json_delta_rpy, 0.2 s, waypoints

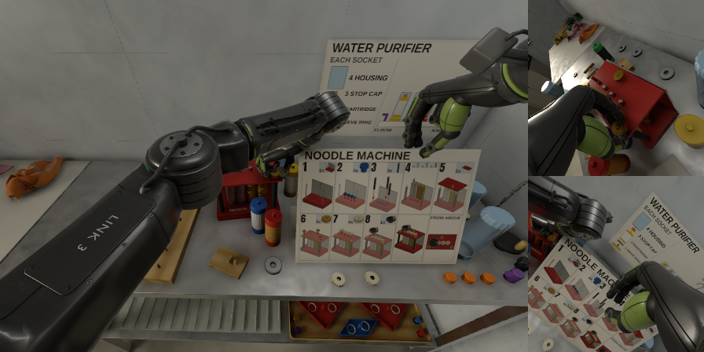R 424 -258 1177, 0 0 -100, 98 17 0, 12, tips 15 33 124, 24 60 126, 7 61 125, -10 40 66, -22 39 59. L 559 -23 988, 0 -1 -100, -21 -98 1, 21, tips 15 -29 124, 24 -64 125, 6 -64 125, -10 -40 66, -22 -39 60. Base. Head 1 43. Camera 106 -2 1403, 73 2 -69, 2 -100 0

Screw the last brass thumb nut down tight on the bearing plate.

{"right": {"position": {"x": 0.0, "y": 0.4, "z": 0.0}, "thumb": {"thumb_x": -0.2, "thumb_y": 0.0, "thumb_z": 0.0}, "index": {"index_x": 0.0, "index_y": 0.3, "index_z": 0.0}, "middle": {"middle_x": 0.0, "middle_y": -0.2, "middle_z": 0.6}, "ring": {"ring_x": -0.1, "ring_y": 0.2, "ring_z": 0.6}, "little": {"little_x": 0.7, "little_y": -0.6, "little_z": 0.1}}, "left": {"position": {"x": 0.4, "y": 0.5, "z": -0.1}, "rotation": {"roll": 0.1, "pitch": 0.1, "yaw": -6.3}, "grip": 0.19, "thumb": {"thumb_x": 0.5, "thumb_y": -3.3, "thumb_z": -1.0}, "index": {"index_x": -1.0, "index_y": 0.5, "index_z": -0.5}, "middle": {"middle_x": 0.0, "middle_y": 1.6, "middle_z": -1.0}, "ring": {"ring_x": 0.0, "ring_y": 0.0, "ring_z": -0.1}, "little": {"little_x": 0.7, "little_y": -0.8, "little_z": -0.8}}, "base": {"forward": 0.0, "left": 0.1, "turn_left": 0.0}}
